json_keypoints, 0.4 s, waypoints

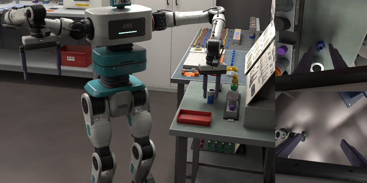R 342 -487 246, 0 0 -100, 0 -100 0, 128. L 459 307 41, 0 0 -100, -37 -93 0, 48. Base. Camera 1883 -815 771, -83 42 -37, 45 89 -1
{"right": {"points": [341.6, -486.9, 365.8, 341.7, -412.9, 245.8, 341.6, -560.9, 245.8]}, "left": {"points": [458.4, 307.2, 161.4, 446.1, 276.1, 41.3, 471.4, 338.7, 41.5]}, "base": [0.0, 0.0, 0.000]}

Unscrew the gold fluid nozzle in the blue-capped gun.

{"left": {"points": [464.1, 335.8, 255.9, 442.6, 310.5, 135.8, 486.5, 361.9, 136.1]}, "base": [0.2, 0.0, 0.000]}
